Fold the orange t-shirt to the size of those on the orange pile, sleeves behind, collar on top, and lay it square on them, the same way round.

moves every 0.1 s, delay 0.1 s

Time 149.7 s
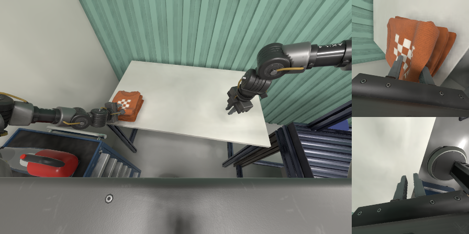C558 R565634341493599509527511404016e619536313 L410668371508567574493574433043e366573300 E500558

L501493505500500500500
L500498500
L500500498499500500500
L499501496
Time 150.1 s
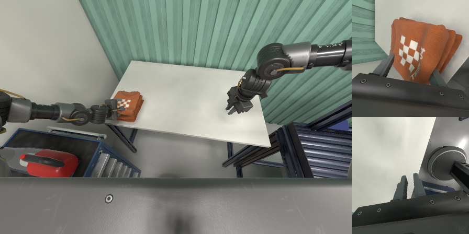C558 R565634341493599509527511404016e619536313 L410666373508567574493574433075e366571300 E500558

L499501496498500500500
L499502495
L500501495497500500500
L499502493496500501500
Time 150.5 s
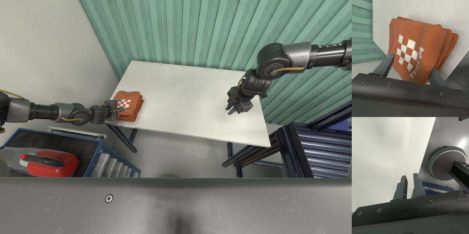C558 R565634341493599509527511404016e619536313 L410666372508569572493572431075e365570300 E500558

L499501493495500501500
L499502492495500501500
L500502492494500500500
L499503491493500501500
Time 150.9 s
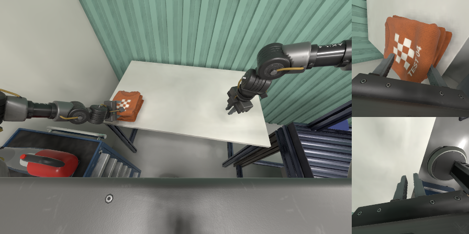C558 R565634341493599509527511404016e619536313 L410667369507573568493568427075e365569300 E500558

L499502491493500501500
L499501491493500501500
L499502490493500500500
L499502490494500500500e498497499
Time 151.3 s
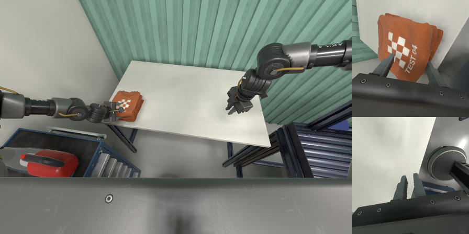C558 R565634341493599509527511404016e619536313 L409668365506580560492560421075e365566301 E500558

L499501490494500501500e498500498
L499499492494500501500e498499498
L499496492494500501500e498495499
L499493492494500500500
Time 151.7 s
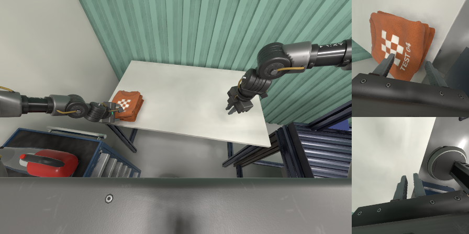C558 R565634341493599509527511404016e619536313 L409668362506584554491554416075e364565300 E500558

L499489494495500500500
L499486496495500501500
L500482498494500501500
L501479500493500501500
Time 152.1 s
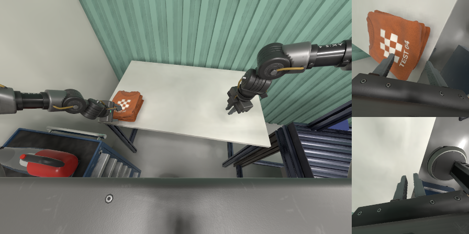C558 R565634341493599509527511404016e619536313 L408663359505588547491547412075e363560301 E500558

L501478501493500501500
L500477502493500501500
L500478503494500501500
L500480504495500501500
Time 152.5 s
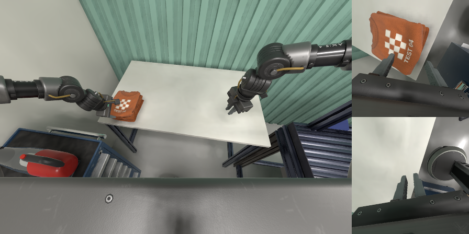C558 R565634341493599509527511404016e619536313 L409654360504592539491539408075e365553303 E500558

L501484503496500500500
L500488502497500500500
L500493501
hold
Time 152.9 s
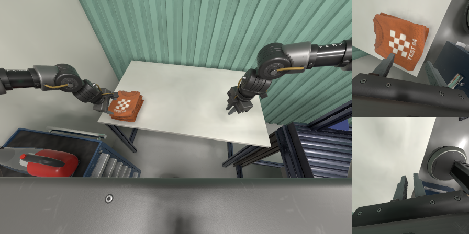C558 R565634341493599509527511404016e619536313 L409648361504594534490534407075e366549304 E500558

hold
hold
L504500500498500500460
L509501501497500501460
L515502502495500501460
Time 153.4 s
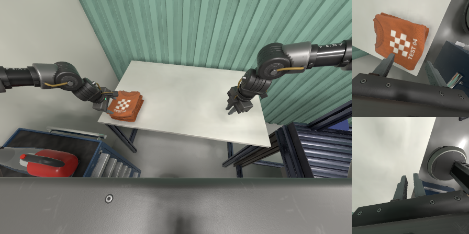C558 R565634341493599510527511404016e619536313 L409648361504594533491533406075e366549304 E500558

L519504502494500501460
L520505502493500501460
L521507502493500501465
L519509501493500501500
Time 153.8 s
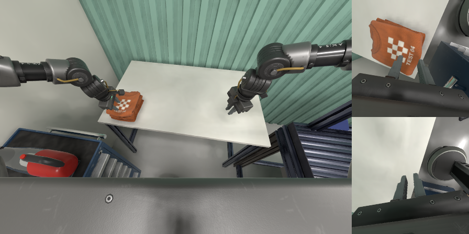C558 R565634341493599509527511404016e619536313 L416650362503597526490526404029e374549311 E500558

L518511501493500501500
L515513501494500501500
L512514501495500500500e520506513
L507516501496500500500
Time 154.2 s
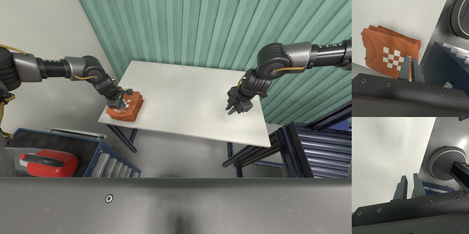C558 R565634341493599510527511404016e619536313 L424655362501599516490516402007e385552319 E500558

L503517501496500500500
L501518500
L500517500498500500500
L501513500
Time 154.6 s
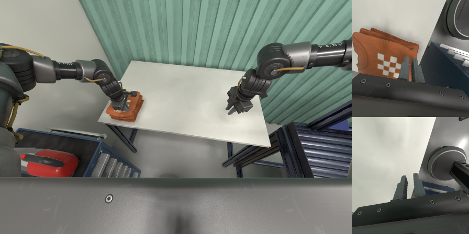C558 R565634341493599510527511404016e619536313 L425661362501599511490511401007e388555321 E500558

L501510499
hold
hold
hold
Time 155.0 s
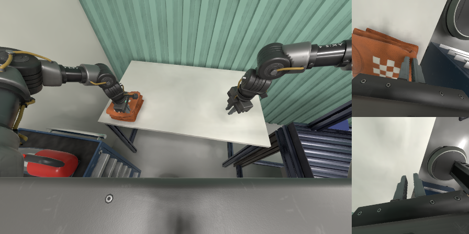C558 R565634341493599509527511404016e619536313 L425665362501599510490510401007e390558321 E500558

L499500500
L499502500
L499505500
L500506500
L500506500
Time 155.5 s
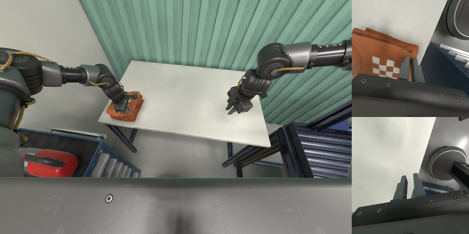C558 R565634341493599509527511404016e619536313 L425666362501599510490510401007e390559321 E500558

L500505500
L500506500
L500506500
L500506499
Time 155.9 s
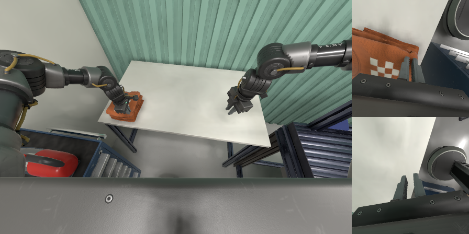C558 R565634341493599509527511404016e619536313 L425668362501599510490510401007e390561321 E500558

L500505500
L500505500
L500506500
L500506499
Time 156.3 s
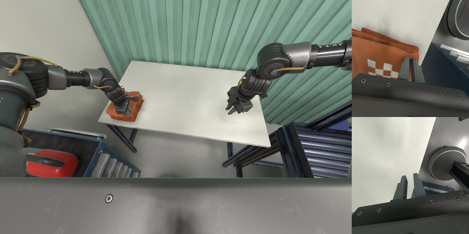C558 R565634341493599509527511404016e619536313 L425671362501599510490510401007e391563321 E500558

L500506499
L500506500
L500506500
L500506500
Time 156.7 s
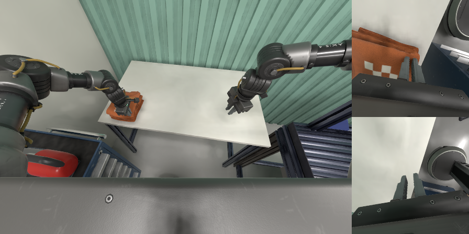C558 R565634341493599510527511404016e619536313 L425673362501599510490510401007e392564321 E500558

L500500500
hold
hold
hold
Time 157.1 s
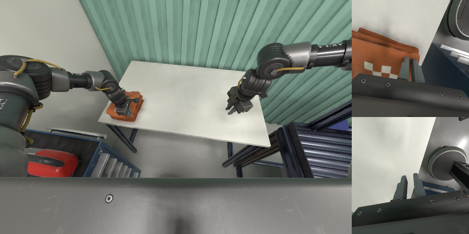C558 R565634341493599510527511404016e619536313 L425673362501599510490510401007e391564321 E500558

hold
hold
L500499500
L500498500
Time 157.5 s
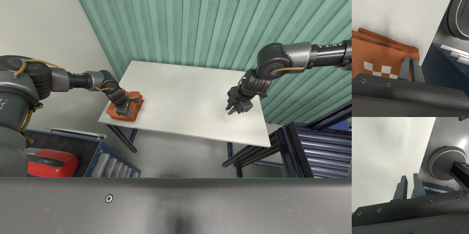C558 R565634341493599510527511404016e619536313 L425673362501599510490510401007e391564321 E500558

L500495500
L500493500
L501489499
L501487499500500501500
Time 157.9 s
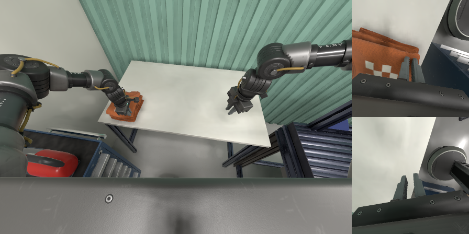C558 R565634341493599509527511404016e619536312 L425672362501599510490510401007e391563321 E500558

L502483499
L502481499
L501486500
hold
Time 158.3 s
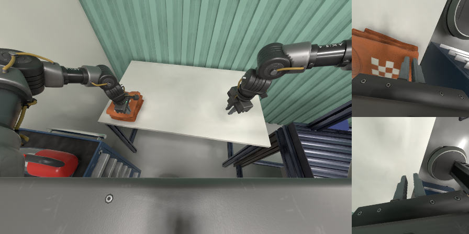C558 R565634341493599509527511404016e619536313 L426665362500599510490510401007e390559321 E500558

hold
L500500500
hold
L502493499500500500540
L506482498500500499540
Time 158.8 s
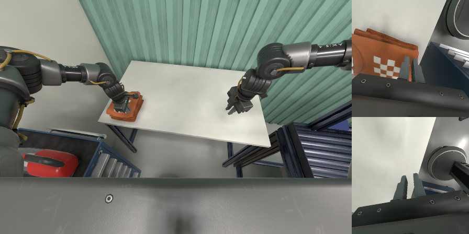C558 R565634341493599509527511404016e619536312 L426663362500599510490510401007e390557321 E500558

L510472497500500499540
L514468495499500499540
L521467494498500500540
L529469493498500500540
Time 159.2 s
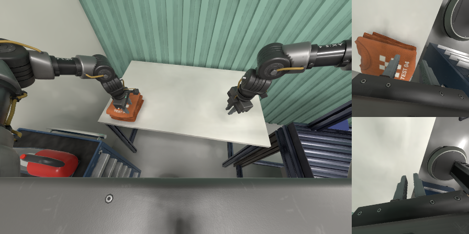C558 R565634341493599509527511404016e619536313 L430653361502600510490510401058e389552321 E500558

L538470493498500501540
L545472492497500501531
L548475491
L545480491498500500500
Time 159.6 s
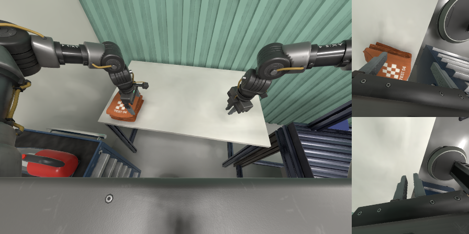C558 R565634341493599509527511404016e619536313 L446641358501600507490507401110e397545325 E500558

L539484492498500500500
L533488493
L527492494499500500500e525493506
L522495495499500500500
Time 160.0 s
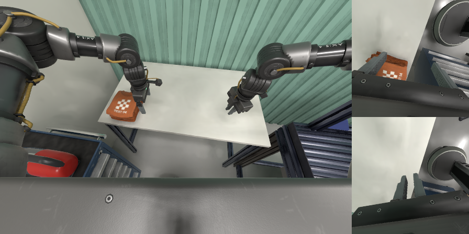C558 R565634341493599509527511404016e619536313 L462635354500600505490505401110e411541329 E500558

L518496497
L513498497
L509498498
hold
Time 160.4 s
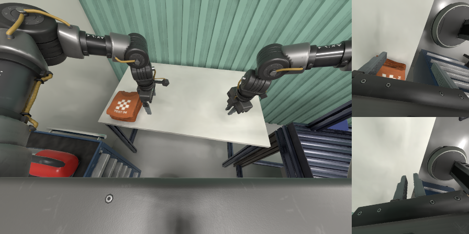C558 R565634341493599509527511404016e619536313 L467634353500600504490504401110e415540330 E500558

hold
hold
R500500500500500500540
R500500500500500500540
R500500500500500500540
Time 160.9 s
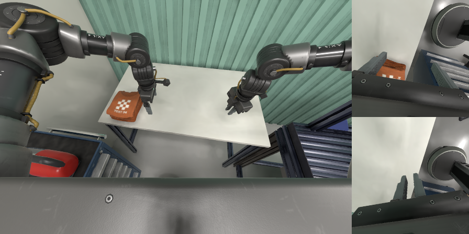C558 R565634341493599510527511404017e619536313 L468634353501600504490504401110e416540330 E500558

R500500500500500500540
R500500500500500500540
R500500499500500500540
R500500499500500500540
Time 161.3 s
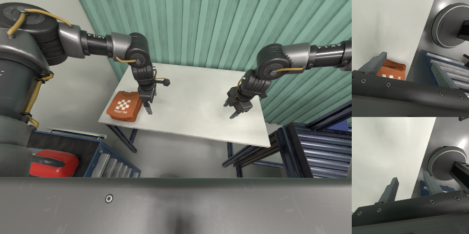C558 R565634341493599509527511404075e619536313 L468634353501600504490504401110e416540330 E500558

R500500500500500500528
hold
hold
hold
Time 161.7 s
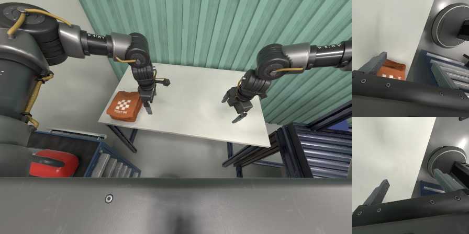C558 R565635341493599509527511404110e619537313 L468634353501600504490504401110e416540330 E500558

hold
R500499499
hold
hold
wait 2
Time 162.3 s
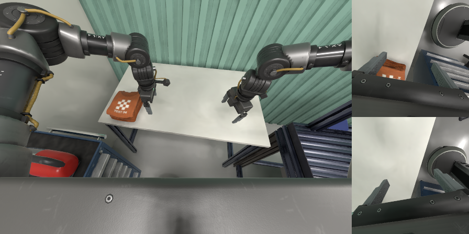C558 R565634340493599509527511404110e619536313 L468634353501600504490504401110e416540330 E500558

hold
hold
hold
hold
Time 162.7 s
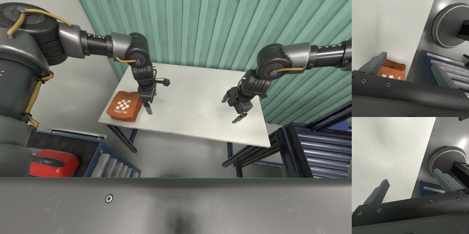C558 R565634340493599509527511404110e619536313 L468634353501600504490504401110e416540330 E500558

done
